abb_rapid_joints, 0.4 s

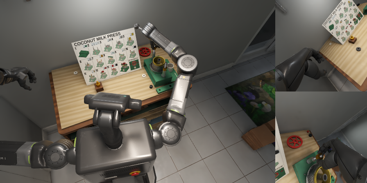R joints 114 32 -108 63 72 -85 77, 647 -327 208, 0 -2 -100, 67 -75 1, 16, tips 14 31 125, 24 62 126, 7 62 125, -10 43 56, -22 42 50. L joints 121 81 -74 113 98 -95 24, 369 370 318, 0 -1 -100, -98 18 0, 28, tips 15 -25 125, 24 -68 126, 6 -68 125, -10 -40 66, -22 -39 59. Torso joints 293. Base. Camera -194 -41 977, 54 -11 -83, -19 -98 1
T_ROB_R: MoveAbsJ [113.6,32.5,-107.8,63.1,71.8,-84.7,77.2], vmax, fine, tool0;
T_ROB_R: g_MoveTo 15.7;
T_ROB_R: Set_thumb [14.2,31.1,124.5];
T_ROB_R: Set_index [23.8,61.8,125.6];
T_ROB_R: Set_middle [7.1,61.8,125.2];
T_ROB_R: Set_ring [-10.0,42.9,56.1];
T_ROB_R: Set_little [-21.9,41.9,50.5];
T_ROB_L: MoveAbsJ [121.2,80.9,-74.0,112.6,97.5,-94.9,24.3], vmax, fine, tool0;
T_ROB_L: g_MoveTo 28.0;
T_ROB_L: Set_thumb [15.1,-25.2,124.7];
T_ROB_L: Set_index [23.5,-68.2,125.8];
T_ROB_L: Set_middle [6.2,-68.2,125.1];
T_ROB_L: Set_ring [-9.9,-40.0,65.8];
T_ROB_L: Set_little [-21.6,-39.5,59.1];
Set_torso [292.7];
Set_base [0.0,0.0,0.0];

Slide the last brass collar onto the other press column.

T_ROB_R: MoveAbsJ [111.7,33.2,-109.9,65.4,71.2,-81.9,80.3], vmax, fine, tool0;
T_ROB_R: g_MoveTo 0.5;
T_ROB_R: Set_thumb [17.2,46.1,119.5];
T_ROB_R: Set_index [22.7,53.8,122.6];
T_ROB_R: Set_middle [6.6,54.9,122.3];
T_ROB_R: Set_ring [-10.0,43.1,56.1];
T_ROB_R: Set_little [-21.6,41.9,50.4];
T_ROB_L: g_MoveTo 28.4;
T_ROB_L: Set_thumb [15.1,-25.4,124.7];
T_ROB_L: Set_index [23.5,-68.1,125.8];
T_ROB_L: Set_middle [6.1,-68.3,125.0];
T_ROB_L: Set_ring [-10.0,-40.0,65.4];
T_ROB_L: Set_little [-21.1,-39.7,58.4];
Set_base [0.0,-0.1,0.0];
